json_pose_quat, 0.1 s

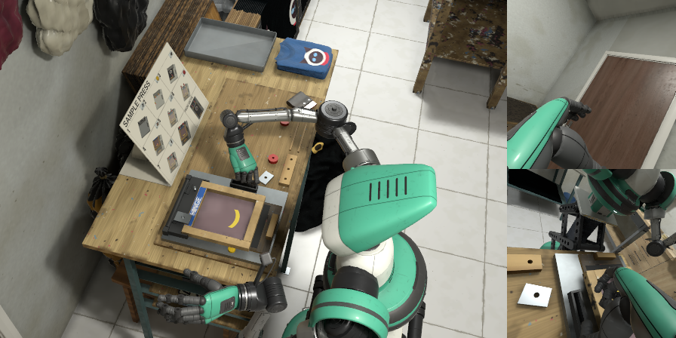R 452 -290 82, 2 -1 -100, -72 70 -2, 29, tips 16 16 107, 16 77 107, 6 44 74, -10 40 66, -22 39 60. L 450 326 457, 99 -12 -9, -15 -89 -44, 96, tips 15 12 123, 21 -106 124, 4 -106 125, -13 -107 122, -28 -104 102. Base. Camera 166 878 1640, 14 -61 -78, -96 -26 4
{"right": {"position": [0.452, -0.290, 0.082], "rotation": [0.007, -0.390, 0.921, -0.007], "gripper": 0.029, "thumb": [0.016, 0.016, 0.107], "index": [0.016, 0.077, 0.107], "middle": [0.006, 0.044, 0.074], "ring": [-0.010, 0.040, 0.066], "little": [-0.022, 0.039, 0.060]}, "left": {"position": [0.450, 0.326, 0.457], "rotation": [0.110, -0.707, 0.210, -0.666], "gripper": 0.096, "thumb": [0.015, 0.012, 0.123], "index": [0.021, -0.106, 0.124], "middle": [0.004, -0.106, 0.125], "ring": [-0.013, -0.107, 0.122], "little": [-0.028, -0.104, 0.102]}, "base": [0.000, 0.000, 0.000]}

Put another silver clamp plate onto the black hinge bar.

{"right": {"position": [0.419, -0.331, 0.073], "rotation": [-0.002, -0.465, 0.885, -0.009], "index": [0.016, 0.077, 0.108]}}
